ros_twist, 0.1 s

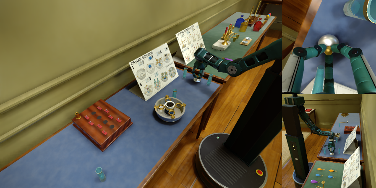R 16 -496 44, 0 0 -100, 95 30 0, 13, tips 0 -16 152, 12 7 153, -12 7 152. Base. Camera 943 159 788, -38 -65 -66, -84 54 -4

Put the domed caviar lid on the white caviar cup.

twist: {linear: {x: 0.000, y: 0.000, z: 0.000}, angular: {x: 0.00, y: 0.00, z: 0.00}}
gripper: {position: 0.000}
thumb: {thumb_x: 0.000, thumb_y: 0.000, thumb_z: 0.000}
index: {index_x: 0.000, index_y: 0.000, index_z: 0.000}
middle: {middle_x: 0.000, middle_y: 0.000, middle_z: 0.000}
cmd_vel: {linear: {x: 0.000, y: 0.000}, angular: {z: 0.00}}
